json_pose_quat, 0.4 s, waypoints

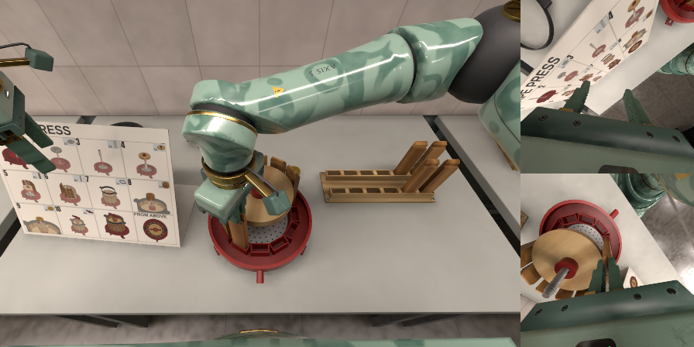R 321 38 1062, 0 1 -100, -86 51 0, 7. L 403 373 1139, 0 -1 -100, -85 -52 1, 61. Base. Head -1 52. Camera 120 -1 1435, 62 -1 -79, -1 -100 0
{"right": {"position": [0.321, 0.038, 1.062], "rotation": [0.004, -0.495, 0.869, 0.004], "gripper": 0.007}, "left": {"position": [0.403, 0.373, 1.139], "rotation": [0.004, 0.872, -0.489, 0.001], "gripper": 0.061}, "base": [0.000, 0.000, 0.000], "head": [-0.014, 0.906]}

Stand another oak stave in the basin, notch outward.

{"right": {"position": [0.322, 0.039, 1.052], "rotation": [0.004, -0.495, 0.869, 0.005], "gripper": 0.000}}
